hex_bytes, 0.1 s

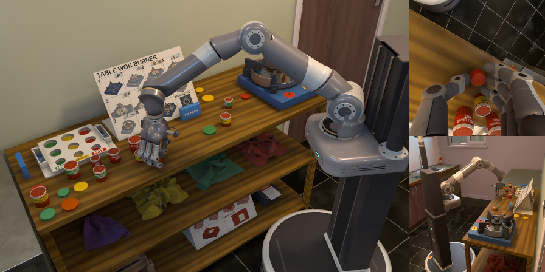R -220 979 1166, -5 100 -8, -50 -10 -86, 31, tips 0 -26 175, 30 22 177, 0 28 178, -30 21 177. Base. Camera 1010, -2 60 80, 100 4 0

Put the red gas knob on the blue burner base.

8B37127C27FD7F9814E56800800800800800800800800800800800800800800800
